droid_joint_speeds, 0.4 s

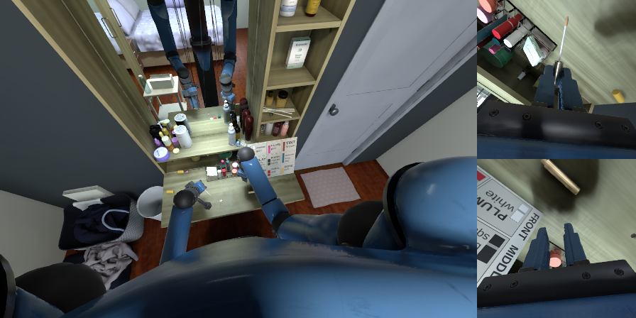R joints -14 7 93 -3 -102 -35, 469 -128 91, -1 -5 -100, -75 66 -3, 25. L joints -15 -17 117 -1 -65 44, 447 120 124, 56 -13 -81, -36 85 -38, 13. Torso joints 731. Base. Camera 98 -13 893, 52 -10 -85, -19 -98 0

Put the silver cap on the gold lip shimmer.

[0.12, -0.31, 0.17, -0.05, 0.14, -1.24, 0.74, -0.65, -0.03, -0.10, -0.77, 0.61, 1.24, 1.00, 0.000, 0.000, 0.000, 0.000]
